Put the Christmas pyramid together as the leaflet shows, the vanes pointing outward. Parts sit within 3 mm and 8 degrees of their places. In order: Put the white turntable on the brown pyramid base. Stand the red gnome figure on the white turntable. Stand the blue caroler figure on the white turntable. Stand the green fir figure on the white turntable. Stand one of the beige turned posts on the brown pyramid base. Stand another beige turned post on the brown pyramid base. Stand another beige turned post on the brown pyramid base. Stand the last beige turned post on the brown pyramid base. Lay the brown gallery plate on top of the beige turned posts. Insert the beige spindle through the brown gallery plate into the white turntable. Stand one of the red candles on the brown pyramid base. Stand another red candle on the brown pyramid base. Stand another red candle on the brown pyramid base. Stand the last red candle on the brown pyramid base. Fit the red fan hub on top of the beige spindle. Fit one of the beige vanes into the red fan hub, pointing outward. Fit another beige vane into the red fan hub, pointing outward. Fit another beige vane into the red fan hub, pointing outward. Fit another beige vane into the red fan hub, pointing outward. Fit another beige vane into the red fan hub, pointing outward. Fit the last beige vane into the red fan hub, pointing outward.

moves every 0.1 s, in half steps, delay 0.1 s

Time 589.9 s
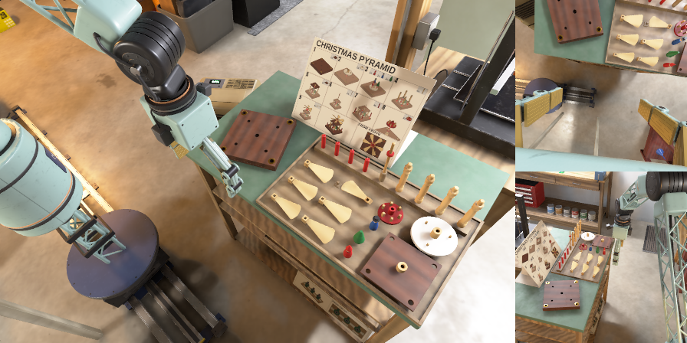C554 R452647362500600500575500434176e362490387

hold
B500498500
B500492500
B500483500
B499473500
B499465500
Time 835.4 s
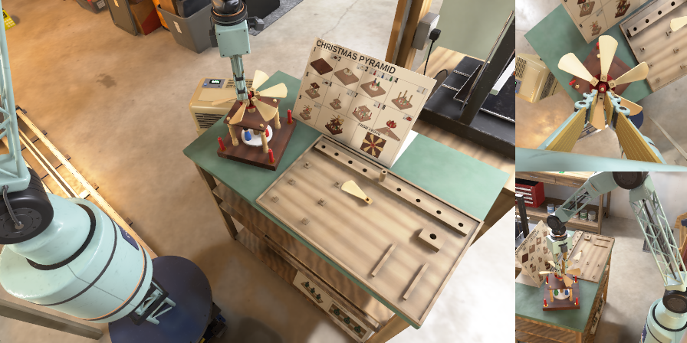C554 R468659449494600501512502401020e405493394

hold
R500494502
R498488500
R492486500500500496500
R488488499498500490500
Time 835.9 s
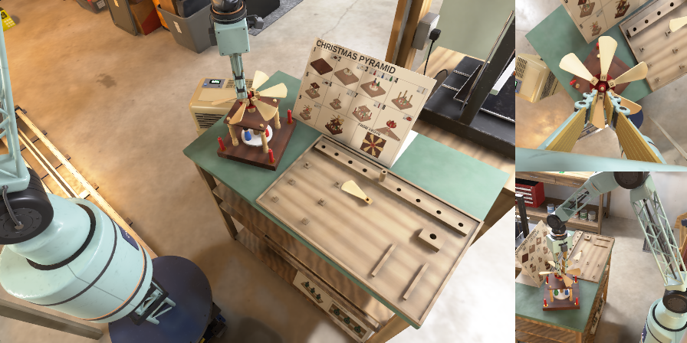C554 R467657449495600501512502401020e404493393

R488490501498500490500
R496494500498500494500
hold
R500502500500500500488
hold
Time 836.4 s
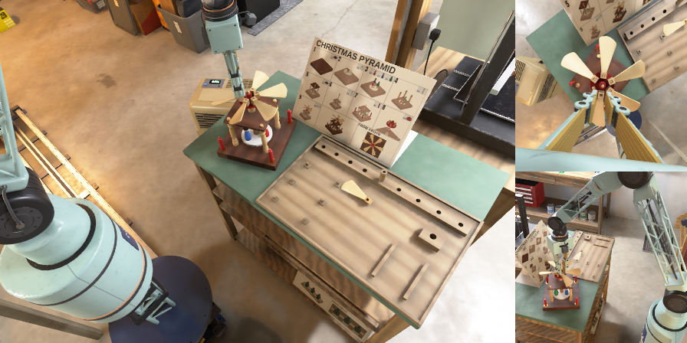C554 R466656449500600500512500401020e400491393

hold
hold
hold
R500506500
R500512500
R500516500
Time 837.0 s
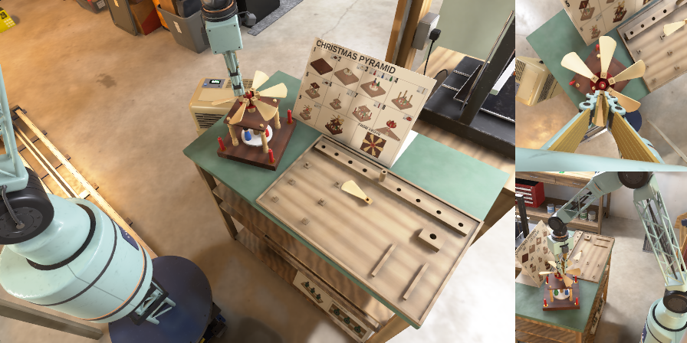C554 R466656449500600500512500401007e400491393

R500514500
R500512502
R500508502
hold
hold
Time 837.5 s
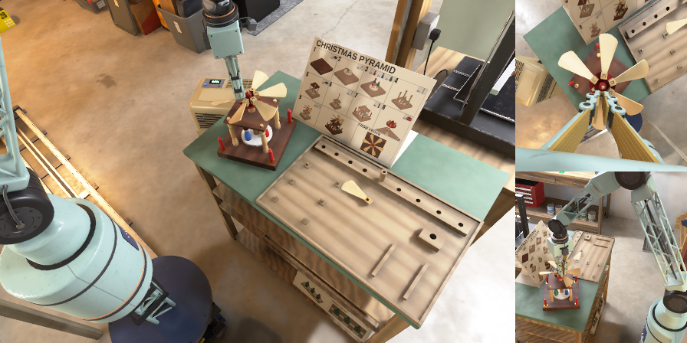C554 R466659449500600500512500401007e401492394

hold
R500488500
R504470498500498500532
R514452489500490500500
R527448477500482500500
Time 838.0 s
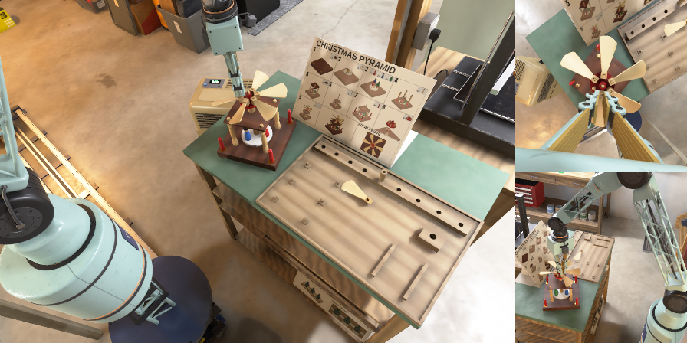C554 R467654448501600500515500401021e399490391

R542464464500474502500
R556482455498466502500
R564502451498462500500
R564512449498460500500
R564514449500460498500
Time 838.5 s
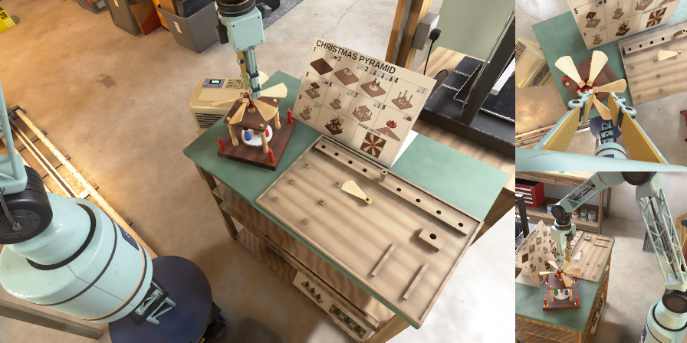C554 R479649438499600500541501409039e403490386

R564516449498460498500
R562516449498460496500
R564516449498460496500
R564518449498460498500
R564516449498460498500
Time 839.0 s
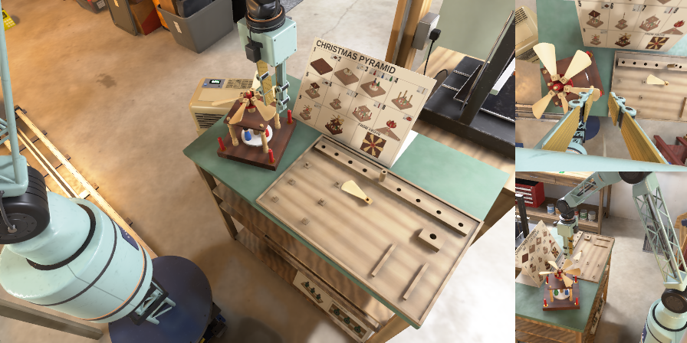C554 R496653425499600500571501430039e414494382

R564516449500460496500
R562516449500462496500
R564516449498462496500
R562516449498462498500
R562516449498460498500
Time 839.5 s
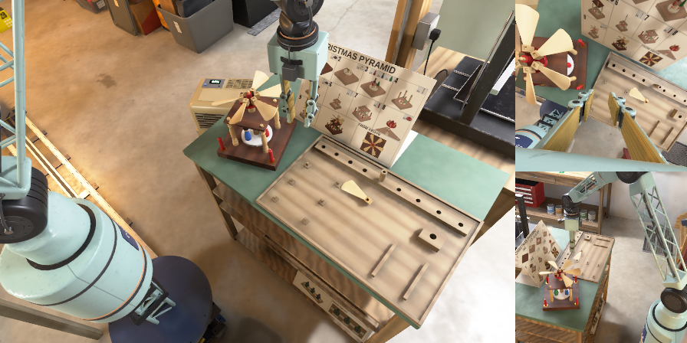C554 R512657412499600501592501460039e425499377

R564516449498460496500
R562518451498460496500
R562520451500462496500
R562524449500462498500
R564526449500460498500
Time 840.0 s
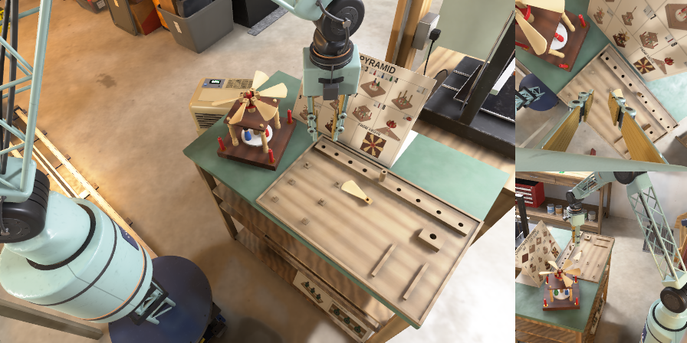C554 R530662397499600501600501500039e440508370

R564532451498460496500
R562536451498462496500
R562544451500462496500
R564552449500462496500
R562566449500462496500
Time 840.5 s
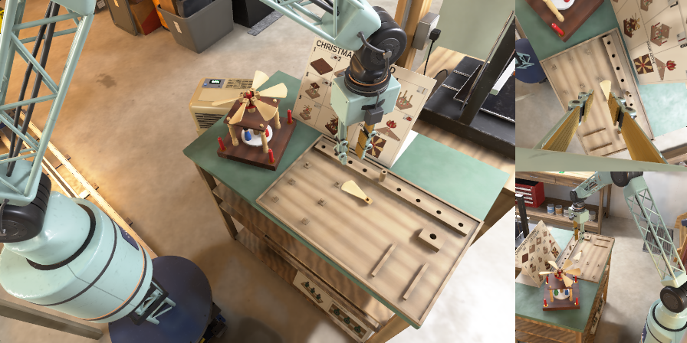C554 R547673384498600501593501536039e454519365

R558578453498464496500
R548592462498470496500
R537598472500476496500
R523592483500486496500
R514576491500494494500
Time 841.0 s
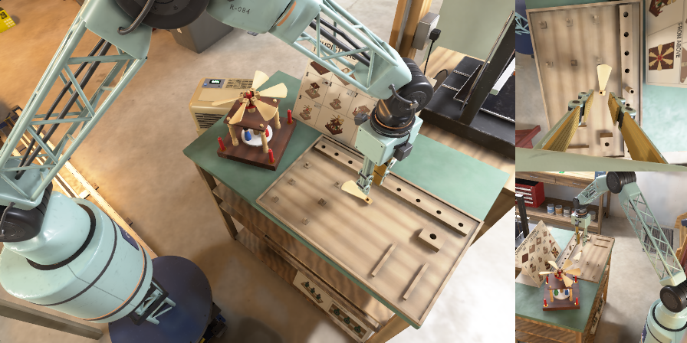C554 R559696374498600500581502558039e470536361

R504552498
R500532500
R500512502
R498504502
hold
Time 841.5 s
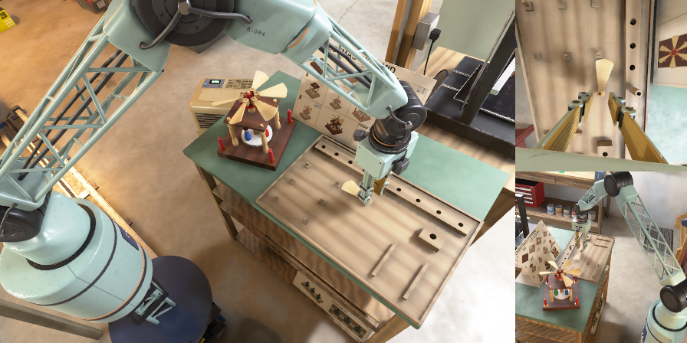C554 R559704374500600500581500559039e473540361

hold
R500508500
R502518500
R502528500
R500530500
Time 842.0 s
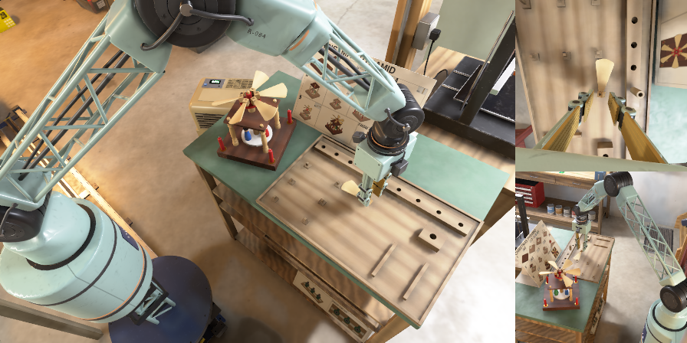C554 R559706374500600500581500559039e473541361

R498526500
R500516500
R500506500
R500502500
R500500500500500500468
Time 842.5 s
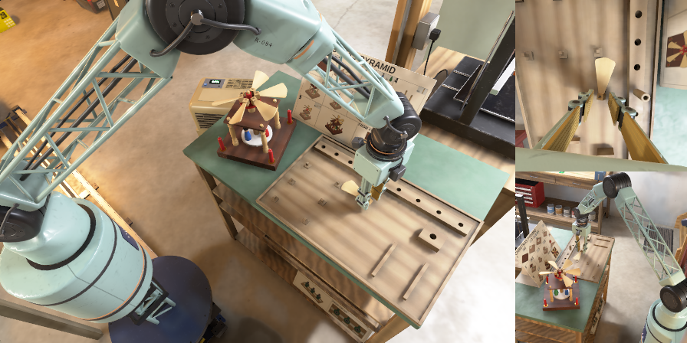C554 R559711374500600500581500559039e475544362

hold
hold
hold
hold
hold
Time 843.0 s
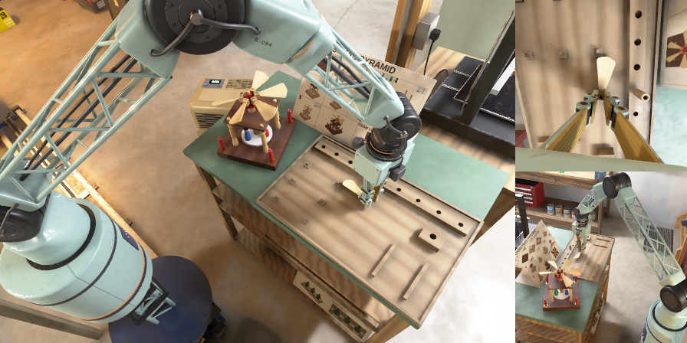C554 R559711374500600500581500559015e475544362

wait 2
R500488500
R500470500
R500438502
R498414504
R490398508
R483394515
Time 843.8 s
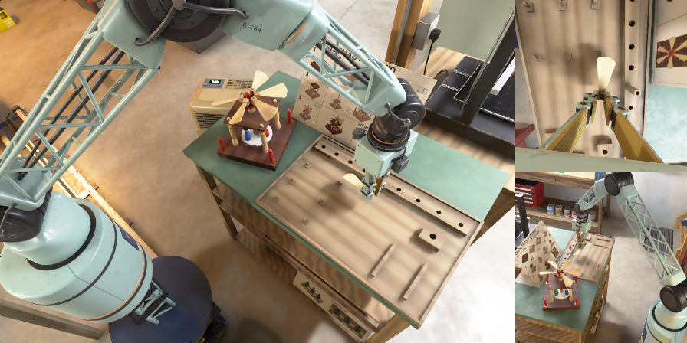C554 R559699374501600500581499559015e470537361

R473398523
R463402532
R452410542
R442418551500498504500
R437430559
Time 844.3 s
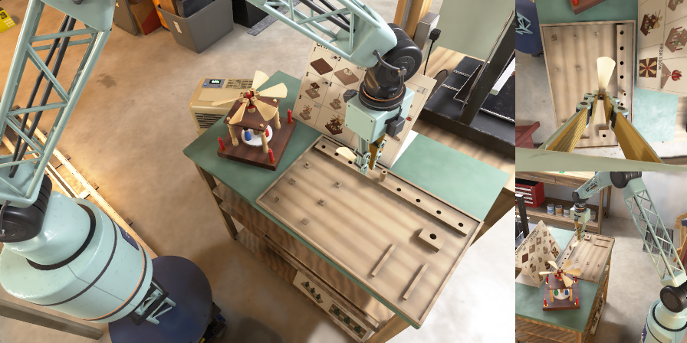C554 R550671383502600500581498559015e451516365

R431438563
R427448567500500506500
R423456570
R421464572
R419470574502498504500
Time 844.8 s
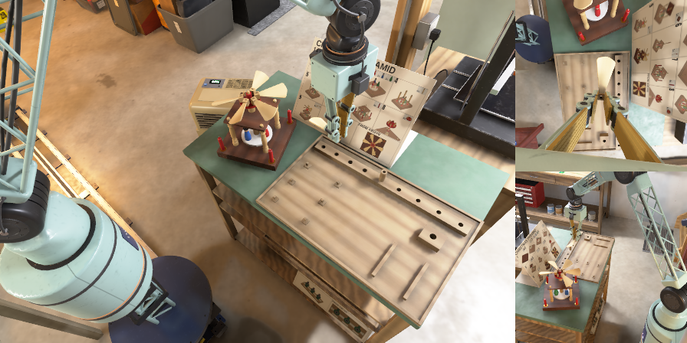C554 R533657398501600500580499559015e438506371

R417476574
R415480576
R415482576502500506500
R417484576
R417488576502498506500
